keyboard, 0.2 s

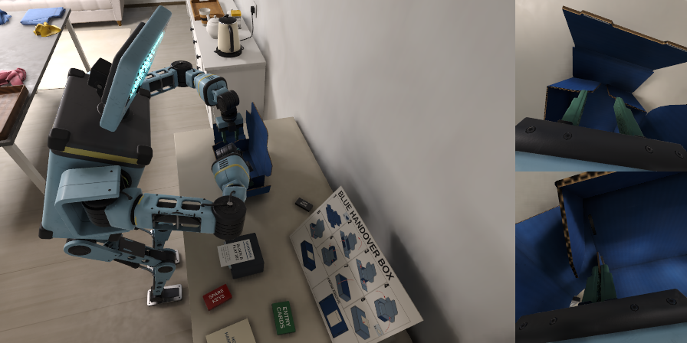R -5 946 774, 39 91 13, -30 0 95, 3. L -100 903 996, 1 100 0, 94 -1 35, 46. Base. Camera 997, 2 75 66, 100 -3 0

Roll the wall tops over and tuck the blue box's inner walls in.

R> z3 L> d4 f5 q2 x5
